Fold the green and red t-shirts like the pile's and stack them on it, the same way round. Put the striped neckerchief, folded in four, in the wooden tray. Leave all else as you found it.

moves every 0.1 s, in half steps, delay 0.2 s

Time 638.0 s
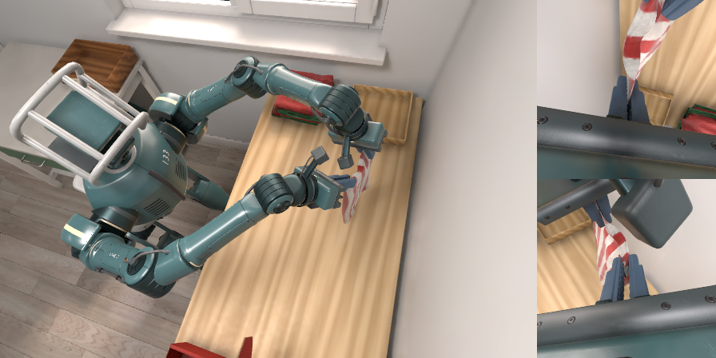C564 R521664321574558535561464430008e416652272 L535671339538593499419533548002e466648391

hold
hold
hold
hold
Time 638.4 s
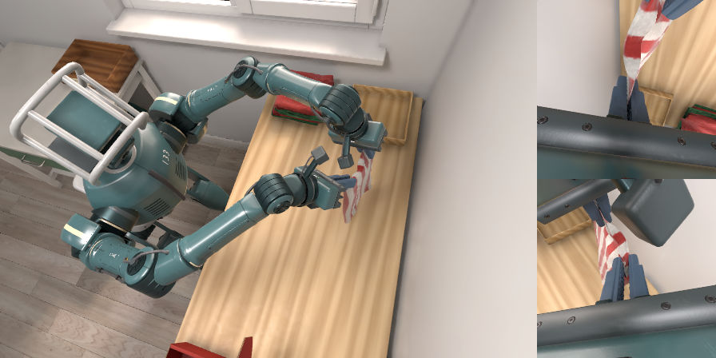C564 R521664321574558535561464430008e416652272 L535671339538593499419533548002e466648391

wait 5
B500501501
B500505505
B500511511
R500500503 L502500504 B501517517
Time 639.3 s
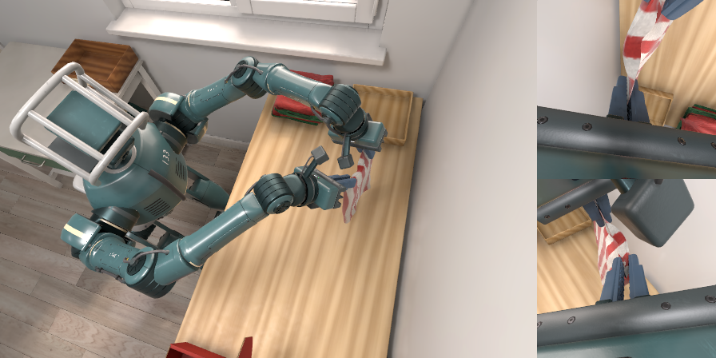C564 R522664321574557535561464430008e416652272 L535671339538593499419533548002e466648391

B501522521
B501526525
B500529530
B500532533
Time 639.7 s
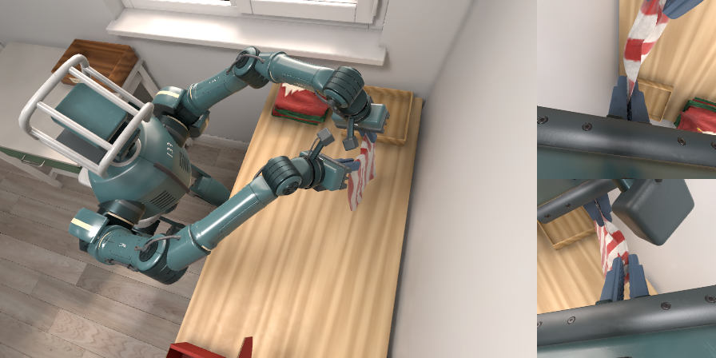C564 R526664334572557538564464433008e422652280 L539671353538593501417533544002e467648401

B501535535
B501537536
B500537537
B500536536
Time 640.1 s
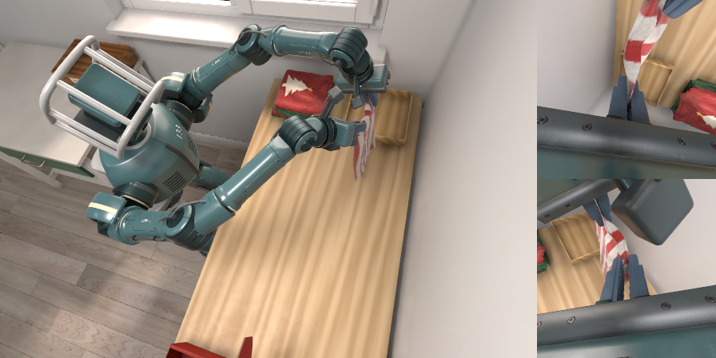C564 R533664362569557545570464439008e435652298 L544671382537593504413533536002e468648423

B501535535
B501533533
B500529530
B500525526
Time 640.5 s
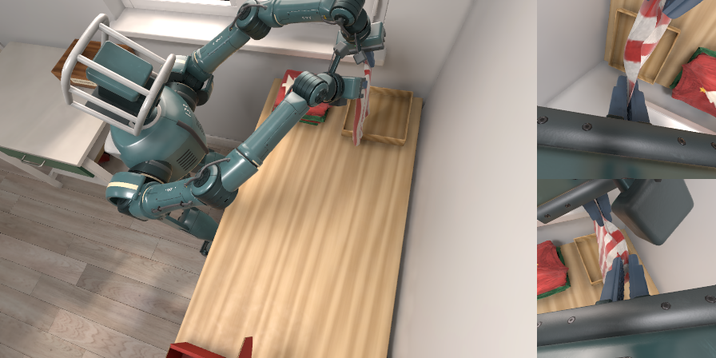C564 R537664394563558552576464447008e447652320 L546671415537593508410533527002e467648448

B501521521
B501517516
B500511511
B500505505
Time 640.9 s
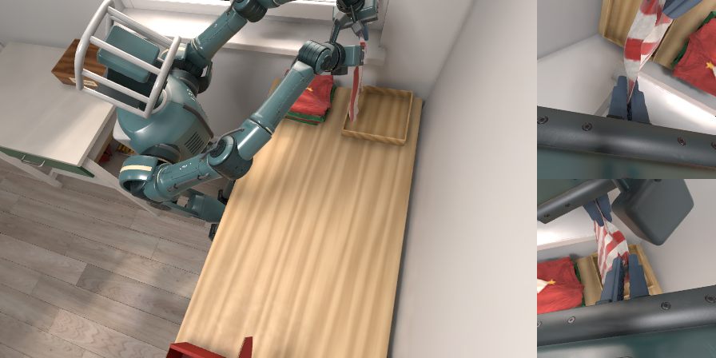C564 R538664418559558557580463453008e454652337 L546671439536593511408533520002e464648466

hold
hold
hold
hold
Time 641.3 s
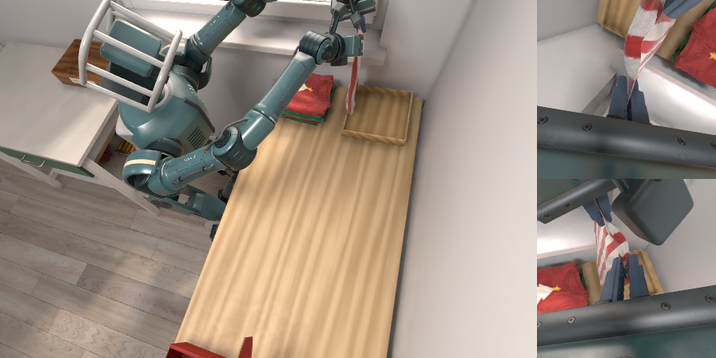C564 R538664424558558558581463455008e456652341 L545671446536593512407533518002e463648470

R500500500
hold
hold
hold
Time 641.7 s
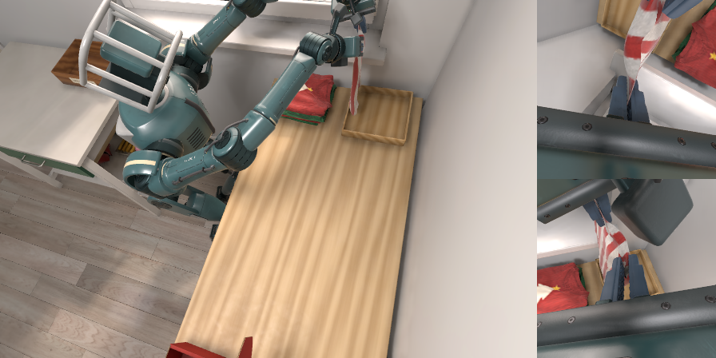C564 R539664424558558558581464455008e456652341 L545671445536593512407533518002e463648470

hold
hold
hold
hold
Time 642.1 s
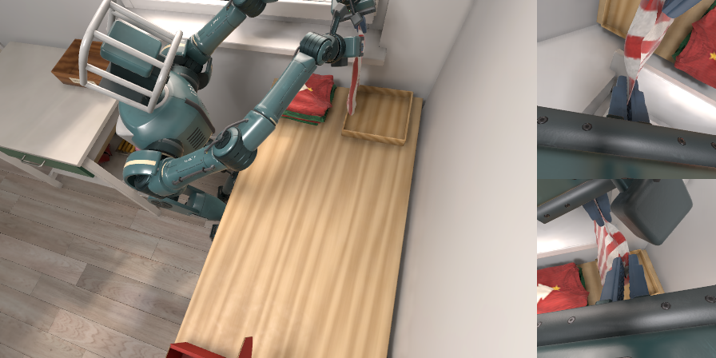C564 R539664424558558558581464455008e456652341 L545671446536593512407533518002e463648470

hold
hold
hold
hold
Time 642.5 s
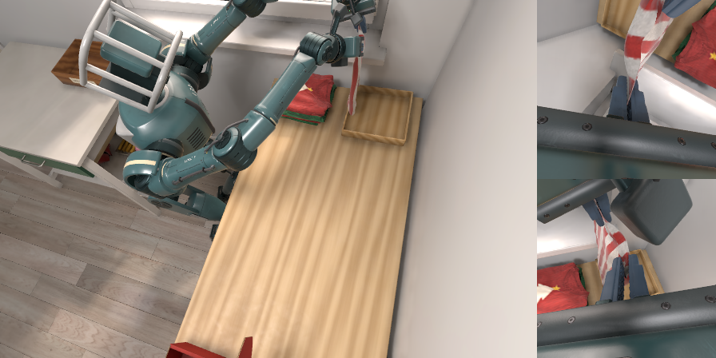C564 R539664424558558558581464455008e456652341 L545671446536593512407533518002e463648470

hold
R503504500 L504506498
R507510497 L508514496
R511518495 L512522494498500499500
R515522493 L515528493497500498500
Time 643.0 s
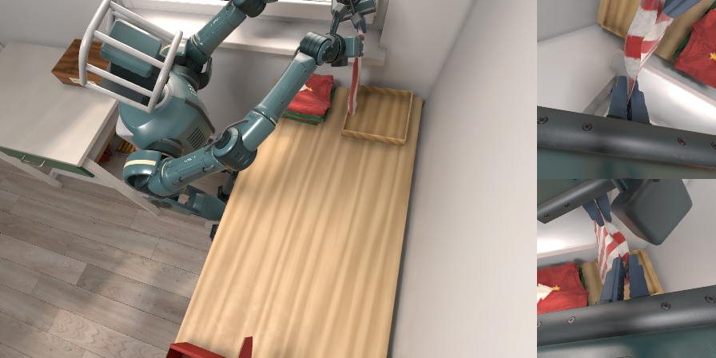C564 R539664424558557558581464455008e456653341 L546671445536593512407533518002e463648470

R517526493 L516534494497500498500
R519532494 L519538494497500498500
R519536494500500497500 L519538494497500498500
R519536494499502494500 L519538494496500495500
